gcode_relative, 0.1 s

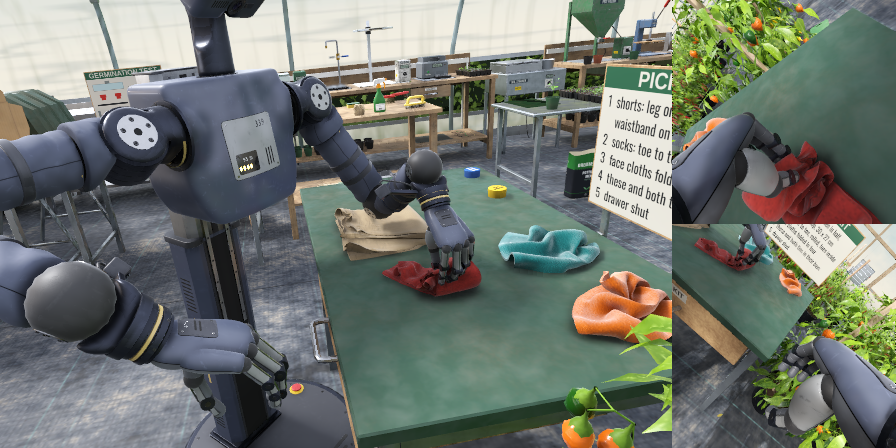R 433 -351 939, 8 12 -99, 55 82 14, 48, tips 15 16 124, 21 79 126, 4 78 125, -13 79 122, -28 81 109. L 464 136 866, -2 2 -100, -82 57 3, 7, tips 15 -30 126, 21 -53 126, 4 -52 127, -13 -48 122, -27 -49 109. Base. Camera 794 -590 1317, -58 72 -38, 80 60 -9

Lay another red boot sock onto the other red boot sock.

T2 G91 G1 X-4.5 Y3.1 Z3.1 A-1.2 B-2.7 C1.3 S0.0
